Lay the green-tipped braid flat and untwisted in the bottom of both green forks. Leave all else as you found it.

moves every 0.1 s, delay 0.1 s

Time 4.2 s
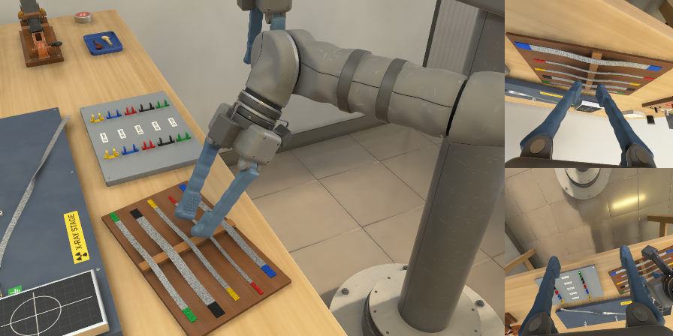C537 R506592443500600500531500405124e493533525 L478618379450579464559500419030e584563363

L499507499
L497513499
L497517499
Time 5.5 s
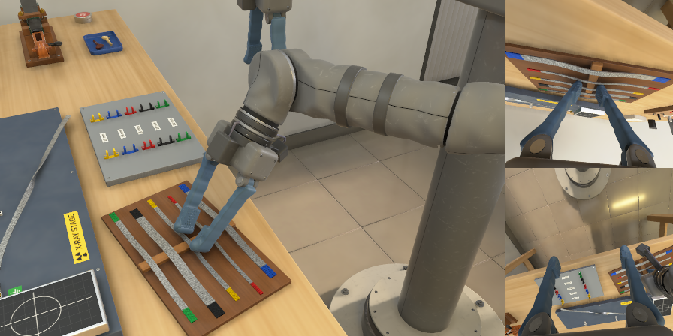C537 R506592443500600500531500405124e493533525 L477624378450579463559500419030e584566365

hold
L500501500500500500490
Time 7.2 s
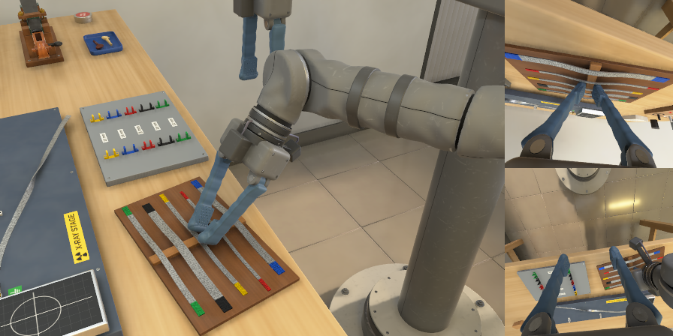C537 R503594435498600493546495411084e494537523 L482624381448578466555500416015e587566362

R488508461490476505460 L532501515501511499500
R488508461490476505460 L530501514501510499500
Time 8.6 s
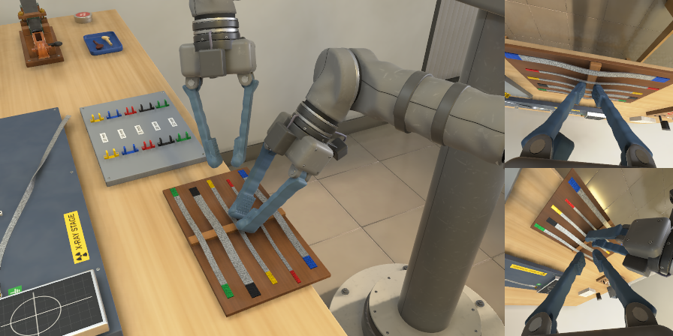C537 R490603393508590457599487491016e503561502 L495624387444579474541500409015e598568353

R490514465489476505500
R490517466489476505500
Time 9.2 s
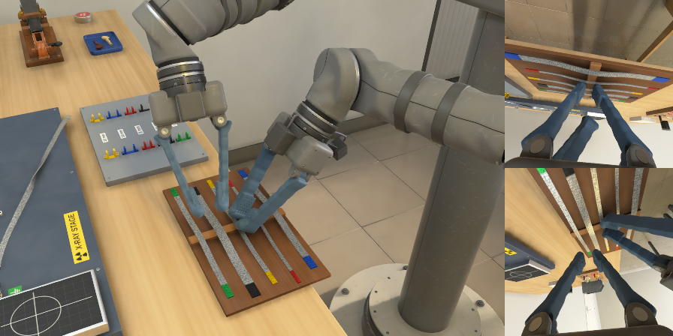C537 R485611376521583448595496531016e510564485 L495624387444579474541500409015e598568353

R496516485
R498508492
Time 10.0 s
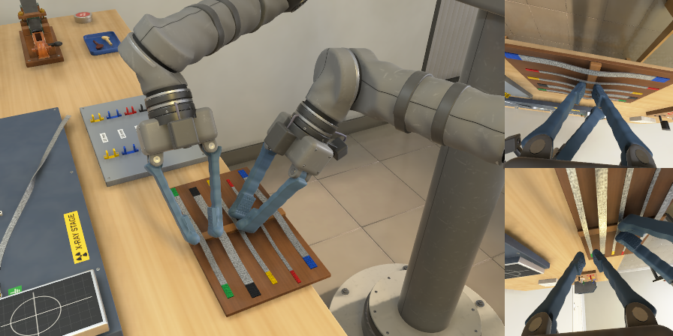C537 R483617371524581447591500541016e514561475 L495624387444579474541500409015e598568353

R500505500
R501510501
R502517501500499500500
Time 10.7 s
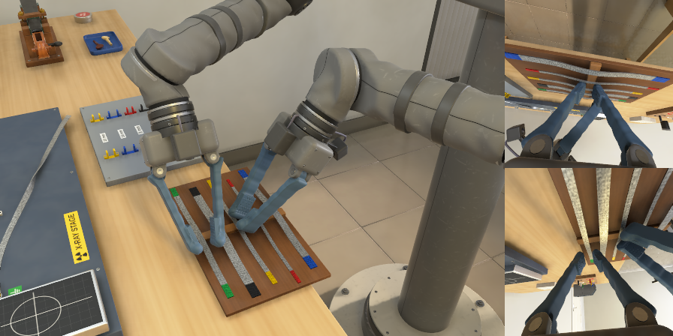C537 R484622371525581447591500542016e516563474 L495624387444579474541500409015e598568353

hold
R500502500
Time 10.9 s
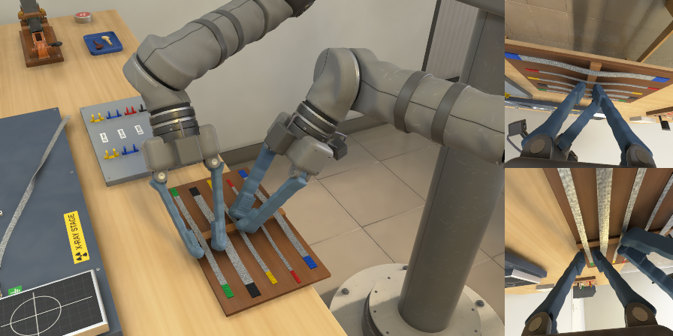C537 R484624372525581447591500542016e516563474 L495624387444579474541500409015e598568353

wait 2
R500501500500499500492
hold
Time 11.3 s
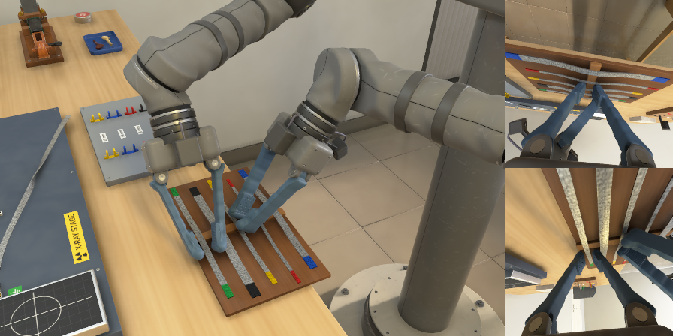C537 R484624372525581447591500542016e516563474 L495624387444579474541500409015e598568353

hold
R500501500500500500500
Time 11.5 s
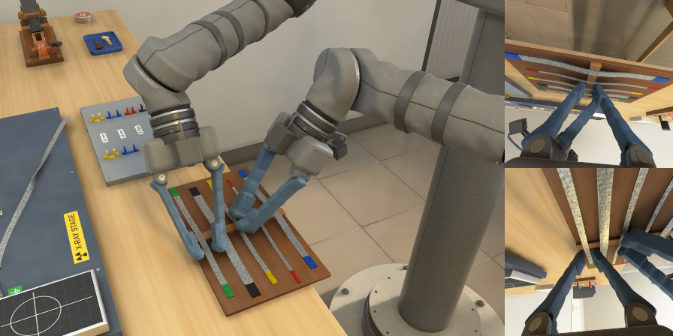C537 R484624372525581447590500543016e516563474 L495624387444579474541500409015e598568353

hold
hold
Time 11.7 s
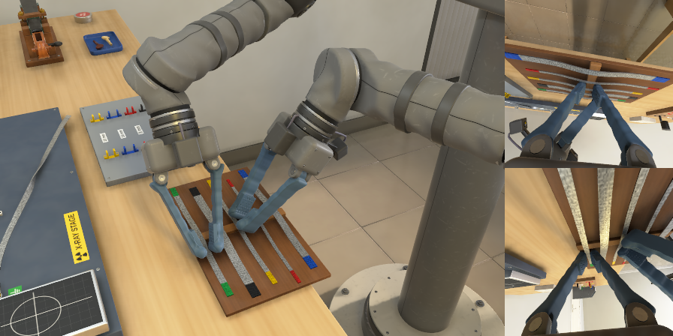C537 R484624372525581447590500543007e516563474 L495624387444579474541500409015e598568353

hold
hold
R500501500500500500505
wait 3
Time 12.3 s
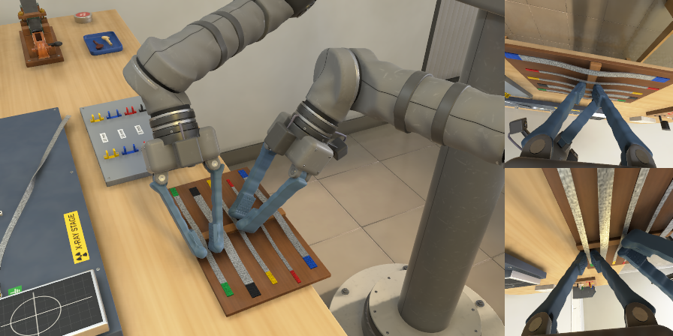C537 R484624372525581447590500543007e516563474 L495624387444579474541500409015e598568353

R500501500
R500501500500500500497
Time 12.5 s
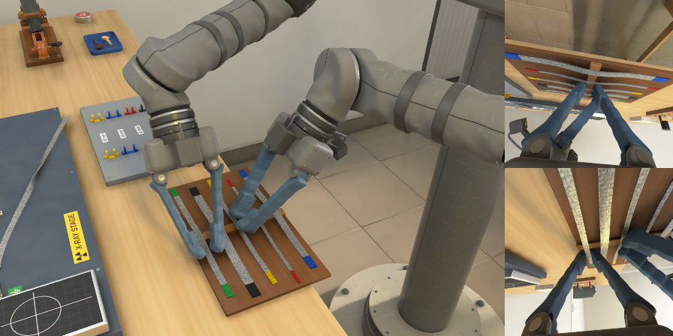C537 R484624372525581447590500543012e516563474 L495624387444579474541500409015e598568353

hold
hold
hold
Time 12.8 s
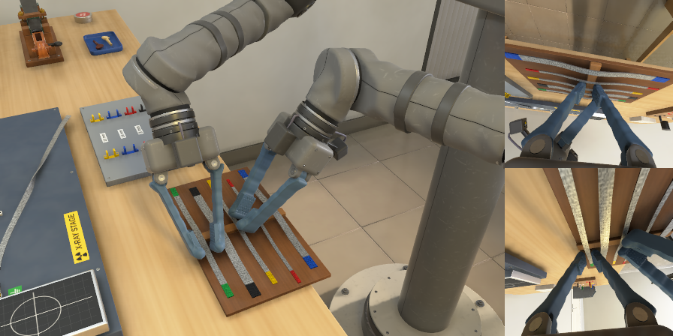C537 R484624372525581447590500543011e516563474 L495624387444579474541500409015e598568353

hold
R500493501
R499483502
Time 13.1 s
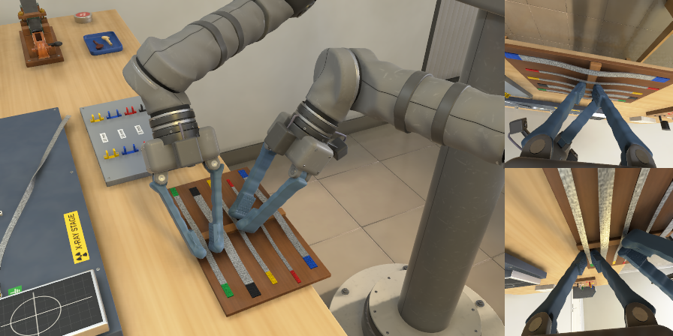C537 R484624372525581447590500543009e516563474 L495624387444579474541500409015e598568353

R498469503
R497458505500500500504
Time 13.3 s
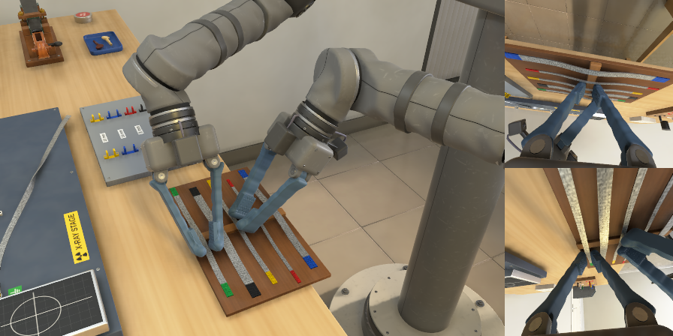C537 R484623372525581447591500543009e516563475 L495624387444579474541500409015e598568353

R497448506
R497441507
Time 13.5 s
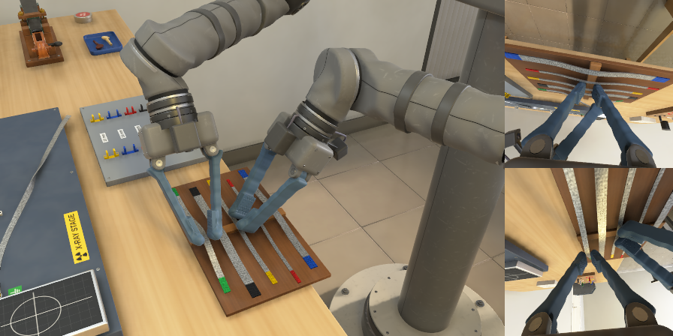C537 R484617372525581447591500542009e514562477 L495624387444579474541500409015e598568353

R496436509
R495436512500500500497 L499501499
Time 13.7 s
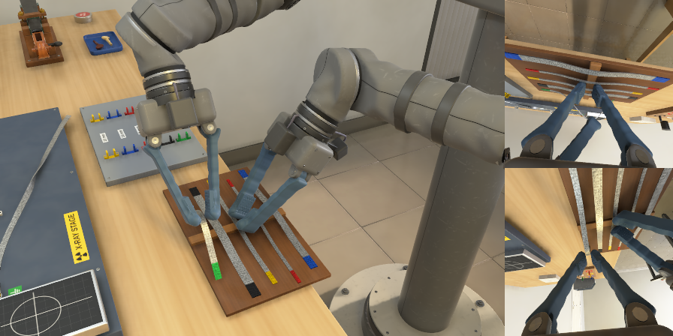C537 R483608373524581447591501542013e511560479 L495624387444579474541500409015e598568353

R491439520 L496501498500499499500
R486446530 L492501495500498499500
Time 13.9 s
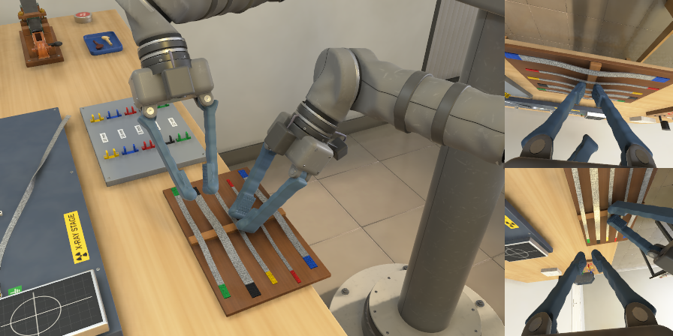C537 R482598375524581447591501542013e509557481 L495624387444579474541500409015e598568353

R479459544 L484501492500495500500e488496507
R474474556 L478501489500493500500
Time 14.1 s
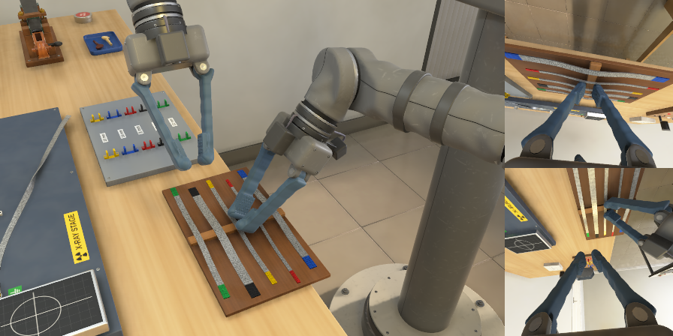C537 R481589379524581446591501542012e506554485 L494624387444579474542500409015e597568354

R472487565 L472501486500491500500
R473495570 L468501484500489500500
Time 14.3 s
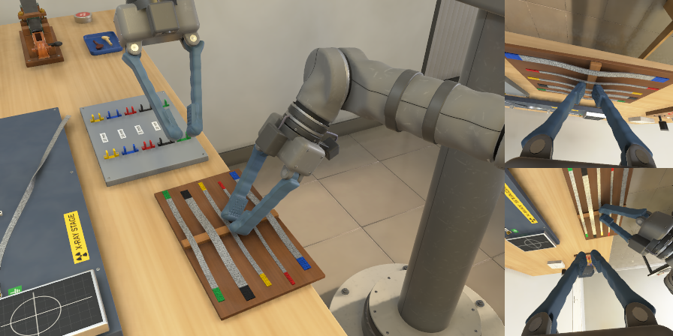C537 R476583389524581446591501542009e502553495 L490624385446579472546500411015e593567356

R476498573 L468501483500489500500
R479500574 L471500485499490501500
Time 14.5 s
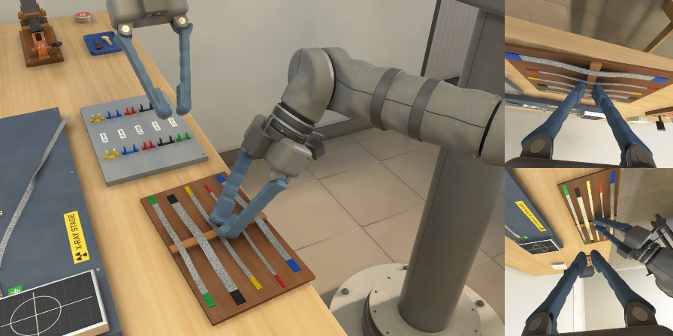C537 R472582398524581446591501542009e500554500 L487624383447579470550500413015e591567358

R482500575 L476500487499492501500
R484501575 L482500490499494501500
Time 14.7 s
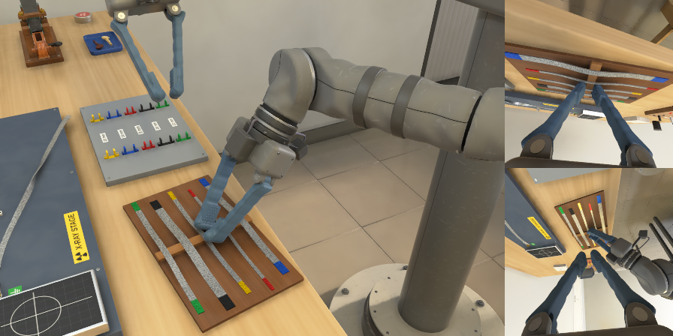C537 R469581409524581446591501542009e499555509 L482624381449580467554500416015e587566361

R486501575
R486501575501500499500 L494500497
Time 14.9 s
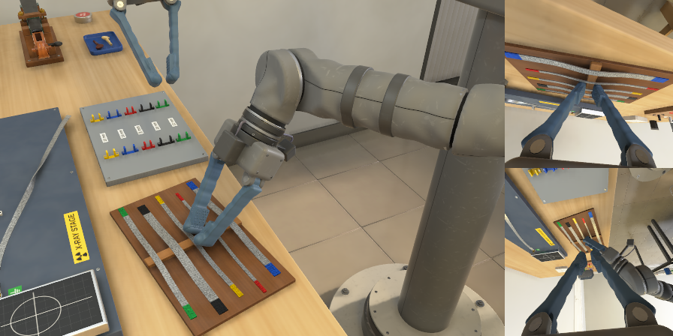C537 R466581421524581446591501542009e498556519 L478624379450579465558500418015e585566364

R486500575
R486501576 L499500500500499500500
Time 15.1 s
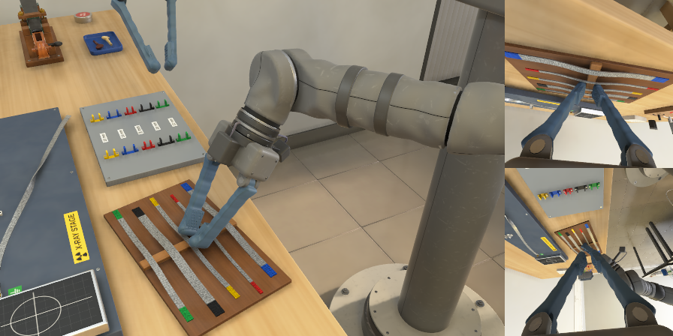C537 R464582433524581446591501542009e499556529 L477624378450579464559500419015e584566365

R485500575
R484501574
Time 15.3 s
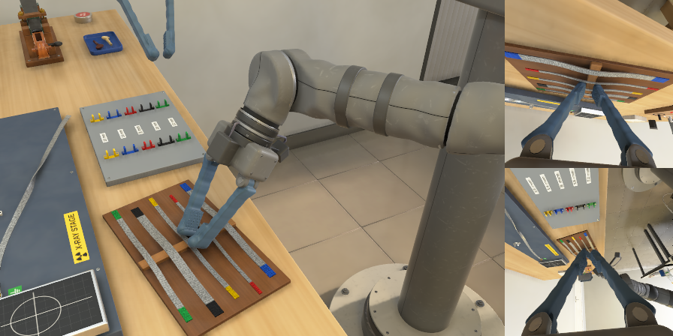C537 R462582445524581446591501541009e500555538 L477624378450579464559500419015e584566365

R483500568
R482500562
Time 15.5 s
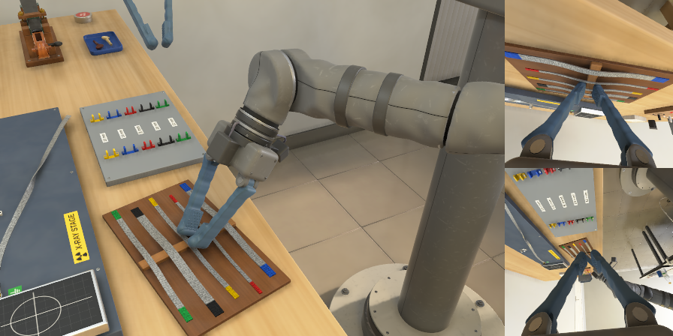C537 R459582457524581446591501541009e502554547 L477624378451579464559500419015e584566365

R484500552
R485500543
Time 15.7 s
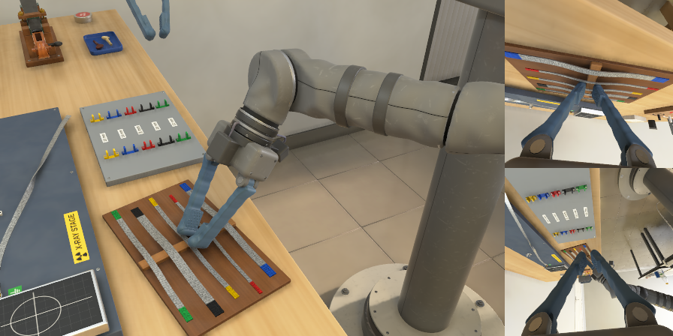C537 R456582467524581446591501542009e503552553 L477624378451579464559500419015e584566365

R488500533
R491500525
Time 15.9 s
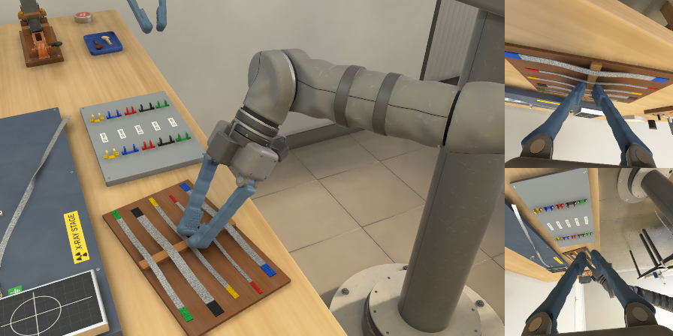C537 R454582475524581446591500542009e504551556 L477624378451579464559500419015e584566365

R494500515
R497500508
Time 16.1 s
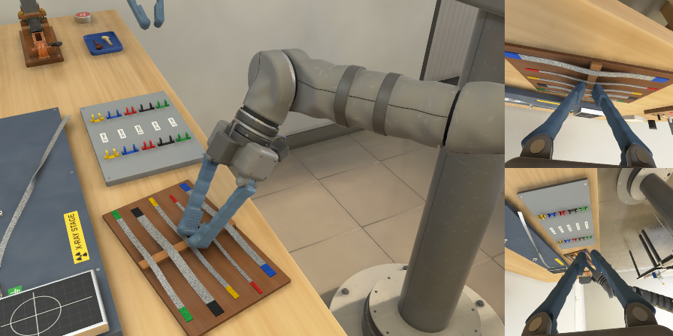C537 R452582479524581446591500542009e505550558 L477624378451579464559500419015e584566365

hold
hold
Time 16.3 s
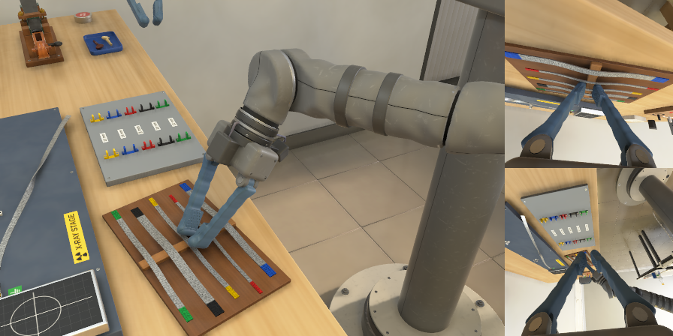C537 R452582481524581447591500542009e505550558 L477624378451579464559500419015e584566365

hold
R503503489500500500507 L503501501500501500500
R507506476 L508501504500503500500
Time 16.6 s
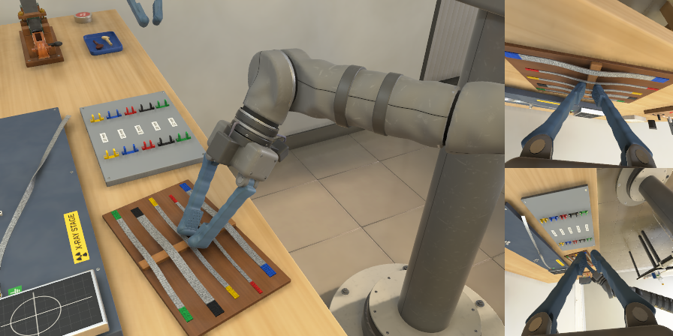C537 R451582481524581447591500542009e505550558 L477624378451579464559500419015e584566365

R512511458 L515501507500505500500e512500487
R516514446 L521501510500507500500
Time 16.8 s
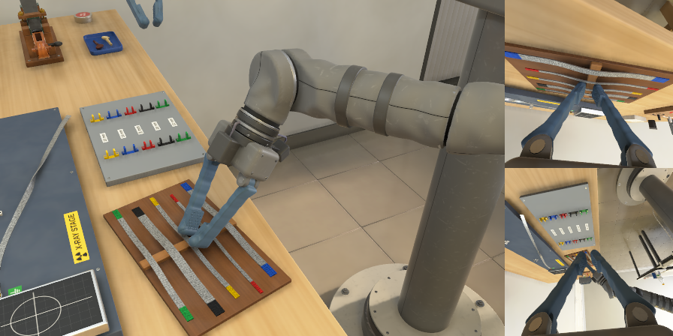C537 R452582479524581447591500542009e504550557 L478624379450579464559500419015e584566365

R518515438 L526501512500509500500
R519516434 L530501515500511500500
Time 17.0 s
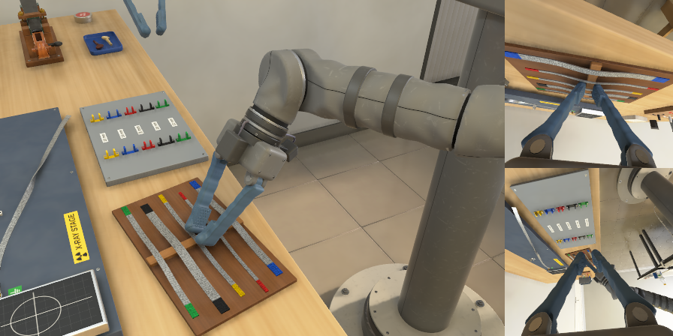C537 R454584471524581447591500542016e504552554 L481624380449579465556500417015e587566362

R519516434 L531501515500511500500
R520516433 L529501514500510500500
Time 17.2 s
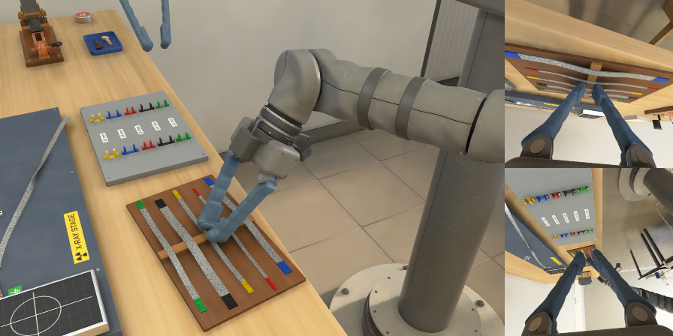C537 R457587461525581447591500542016e503555548 L485624382447579468551500414015e590567359

R520516433 L523501511501508499500
R520516433 L517501508501506499500
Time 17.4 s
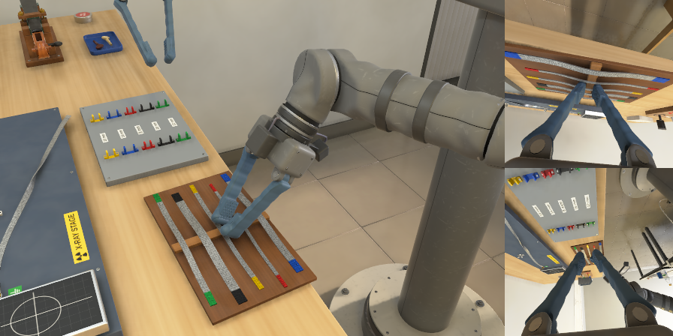C537 R460589450525581447591500542016e502557542 L490624385445578471546500411015e594567356

R519516434 L510501505
R519516434
